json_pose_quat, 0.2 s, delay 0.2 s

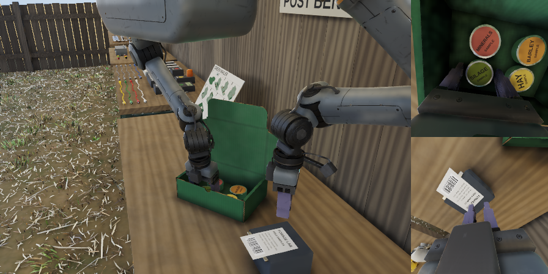R 180 -160 143, 0 -1 -100, 87 50 -1, 22. L 197 163 23, 20 7 -98, 30 -95 -1, 70. Base. Camera -356 -536 611, 57 72 -40, 78 -63 -2
{"right": {"position": [0.180, -0.160, 0.143], "rotation": [0.001, 0.501, 0.865, -0.004], "gripper": 0.022}, "left": {"position": [0.197, 0.163, 0.023], "rotation": [0.020, -0.983, -0.151, -0.103], "gripper": 0.070}, "base": [0.000, 0.000, 0.000]}

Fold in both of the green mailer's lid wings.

{"right": {"position": [0.180, -0.159, 0.143], "gripper": 0.027}, "left": {"position": [0.191, 0.160, 0.092], "rotation": [0.018, -0.983, -0.151, -0.103]}}
